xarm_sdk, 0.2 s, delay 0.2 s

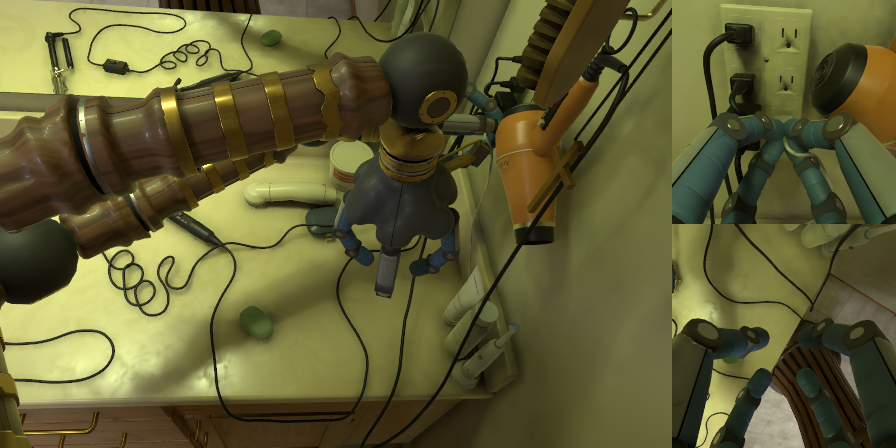R 610 -247 302, -5 -12 -99, -100 -2 5, 48, tips 0 -34 179, 34 0 179, 0 34 179, -33 1 179. L 864 -346 351, 31 -95 1, -64 -20 75, 2, tips 0 12 177, 11 0 175, 0 -10 175, -11 0 176. Base. Camera 266 -211 852, 56 8 -82, 28 -96 10
right.set_servo_cartesian([610.0, -247.2, 301.5, 177.0, -6.6, -88.3])
right.set_gripper_position(211)
right.move_thumb(0.0, -34.2, 179.2)
right.move_index(34.1, -0.5, 179.0)
right.move_middle(-0.1, 33.8, 179.3)
right.move_ring(-33.4, 0.6, 178.5)
left.set_servo_cartesian([864.3, -346.3, 351.4, 89.5, -41.8, 18.2])
left.set_gripper_position(11)
left.move_thumb(0.0, 11.7, 176.7)
left.move_index(10.9, 0.1, 175.3)
left.move_middle(-0.3, -10.4, 175.5)
left.move_ring(-10.9, -0.3, 176.2)
base.move(0.0, 0.0, 0.0)

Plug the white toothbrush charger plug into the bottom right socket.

right.set_servo_cartesian([610.1, -247.3, 301.5, 177.0, -6.7, -88.3])
right.move_thumb(0.0, -33.5, 179.2)
right.move_index(33.4, -0.5, 179.0)
right.move_middle(0.0, 33.7, 179.3)
right.move_ring(-33.3, 0.9, 178.6)
left.set_servo_cartesian([866.7, -352.1, 351.3, 89.6, -42.2, 17.5])
left.set_gripper_position(0)
left.move_thumb(0.0, -7.9, 163.4)
left.move_index(-15.7, -0.1, 155.3)
left.move_middle(0.1, 17.4, 155.0)
left.move_ring(17.6, -0.3, 154.9)
base.move(-0.2, 0.3, 0.0)
